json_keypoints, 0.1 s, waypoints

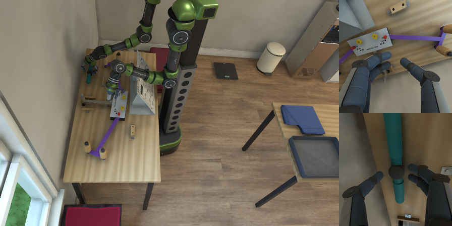R 533 -276 843, 16 -5 -99, -95 27 -17, 51, tips 0 -34 146, 12 34 147, -12 34 146. L 445 229 1099, 0 -1 -100, 67 74 -1, 18, tips 0 18 145, 12 -17 146, -12 -17 147. Base. Camera 625 1260 2446, -30 -51 -81, -94 32 15
{"right": {"points": [513.4, -270.2, 960.9, 566.2, -285.3, 848.5, 499.2, -266.5, 836.7], "thumb": [0.0, -34.2, 145.6], "index": [11.5, 33.5, 146.7], "middle": [-11.5, 33.6, 146.5]}, "left": {"points": [444.5, 230.1, 1218.6, 457.3, 243.2, 1098.5, 432.0, 215.0, 1098.7], "thumb": [0.0, 18.3, 145.5], "index": [11.5, -16.6, 146.5], "middle": [-11.5, -16.8, 146.7]}, "base": [0.0, 0.0, 0.000]}

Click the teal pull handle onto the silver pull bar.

{"right": {"points": [512.6, -270.3, 950.8, 561.3, -284.2, 837.7, 502.6, -267.7, 827.3], "thumb": [0.0, -29.2, 145.6], "index": [11.5, 28.5, 146.7], "middle": [-11.5, 28.6, 146.5]}, "left": {"points": [444.9, 229.4, 1217.9, 457.9, 243.3, 1097.9, 432.0, 215.2, 1097.9], "thumb": [0.0, 18.4, 145.5], "index": [11.5, -16.7, 146.4], "middle": [-11.5, -17.0, 146.4]}, "base": [0.0, 0.2, 0.000]}
